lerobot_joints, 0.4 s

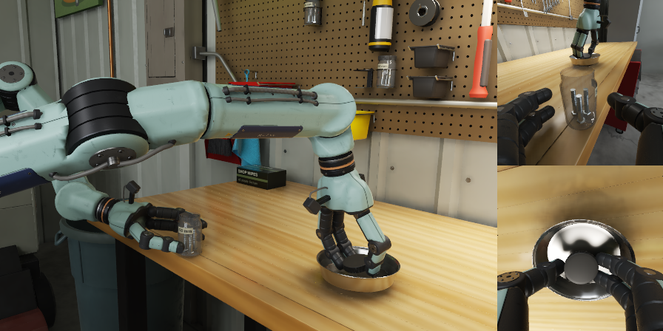R joints 37 55 43 42 -84 86 -111, 765 -592 43, 24 -12 -96, 22 97 -7, 43, tips 0 -34 175, 15 33 178, -15 31 178. L joints -10 62 23 111 -12 -50 75, 608 -271 36, 50 -84 -21, -86 -51 0, 84, tips 0 54 177, 15 -53 178, -15 -52 178. Torso joints 455. Camera 115 -1002 352, 67 73 -18, 74 -67 1
{"right_j1.pos": 36.7, "right_j2.pos": 55.0, "right_j3.pos": 42.7, "right_j4.pos": 42.4, "right_j5.pos": -83.5, "right_j6.pos": 86.2, "right_j7.pos": -111.0, "right_grip.pos": 29, "right_thumb_x.pos": 0.0, "right_thumb_y.pos": -34.0, "right_thumb_z.pos": 175.5, "right_index_x.pos": 15.2, "right_index_y.pos": 32.6, "right_index_z.pos": 178.1, "right_middle_x.pos": -15.2, "right_middle_y.pos": 31.2, "right_middle_z.pos": 178.0, "left_j1.pos": -9.6, "left_j2.pos": 61.5, "left_j3.pos": 22.8, "left_j4.pos": 111.4, "left_j5.pos": -12.3, "left_j6.pos": -50.4, "left_j7.pos": 75.2, "left_grip.pos": 55, "left_thumb_x.pos": 0.0, "left_thumb_y.pos": 53.9, "left_thumb_z.pos": 176.8, "left_index_x.pos": 15.2, "left_index_y.pos": -52.7, "left_index_z.pos": 178.2, "left_middle_x.pos": -15.2, "left_middle_y.pos": -52.4, "left_middle_z.pos": 178.2, "t1.pos": 454.6}

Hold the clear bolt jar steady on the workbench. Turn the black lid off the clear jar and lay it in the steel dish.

{"right_j1.pos": 36.7, "right_j2.pos": 55.1, "right_j3.pos": 42.7, "right_j4.pos": 42.4, "right_j5.pos": -83.5, "right_j6.pos": 86.2, "right_j7.pos": -111.0, "right_grip.pos": 38, "right_thumb_x.pos": 0.0, "right_thumb_y.pos": -41.6, "right_thumb_z.pos": 176.4, "right_index_x.pos": 15.2, "right_index_y.pos": 40.6, "right_index_z.pos": 178.1, "right_middle_x.pos": -15.2, "right_middle_y.pos": 40.2, "right_middle_z.pos": 178.1, "left_j1.pos": -9.6, "left_j2.pos": 61.5, "left_j3.pos": 22.8, "left_j4.pos": 111.4, "left_j5.pos": -12.3, "left_j6.pos": -50.4, "left_j7.pos": 75.2, "left_grip.pos": 56, "left_thumb_x.pos": 0.0, "left_thumb_y.pos": 54.2, "left_thumb_z.pos": 176.8, "left_index_x.pos": 15.2, "left_index_y.pos": -53.1, "left_index_z.pos": 178.2, "left_middle_x.pos": -15.2, "left_middle_y.pos": -52.8, "left_middle_z.pos": 178.2, "t1.pos": 454.6}
